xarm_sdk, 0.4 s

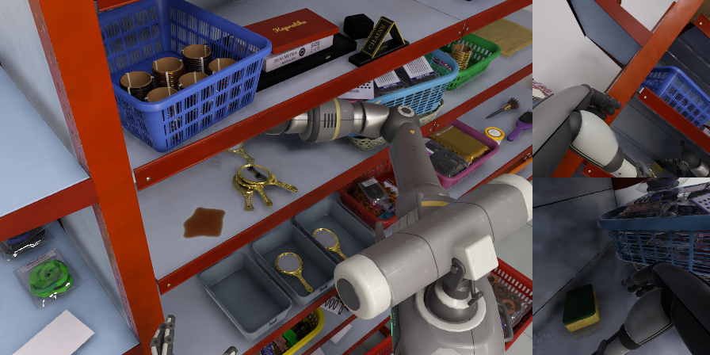R 476 -607 1201, 62 -48 -62, -62 -78 -1, 81, tips 13 -10 103, 18 89 104, 3 90 105, -11 90 102, -24 88 86. L 455 115 1311, -19 -98 -1, -94 18 -27, 81, tips 13 10 103, 18 -89 104, 3 -89 105, -11 -90 102, -24 -88 86. Camera 319 477 1976, 9 -73 -68, -99 -14 2
right.set_servo_cartesian([475.6, -607.3, 1201.2, -178.8, -51.4, -39.6])
right.set_gripper_position(850)
right.move_thumb(12.6, -10.4, 103.3)
right.move_index(17.7, 89.0, 104.3)
right.move_middle(3.3, 89.6, 105.3)
right.move_ring(-10.5, 89.9, 102.2)
right.move_little(-23.7, 87.9, 85.8)
left.set_servo_cartesian([455.2, 115.3, 1311.1, -91.5, -74.2, 170.6])
left.set_gripper_position(850)
left.move_thumb(12.6, 10.3, 103.3)
left.move_index(17.8, -89.0, 104.3)
left.move_middle(3.3, -89.5, 105.3)
left.move_ring(-10.6, -90.1, 102.1)
left.move_little(-23.6, -87.9, 85.8)

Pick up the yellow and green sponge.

right.set_servo_cartesian([502.0, -644.8, 1192.8, -185.4, -51.3, -50.9])
right.move_index(17.8, 89.0, 104.3)
right.move_ring(-10.6, 89.9, 102.2)
left.set_servo_cartesian([455.5, 115.3, 1311.0, -91.5, -74.2, 170.5])
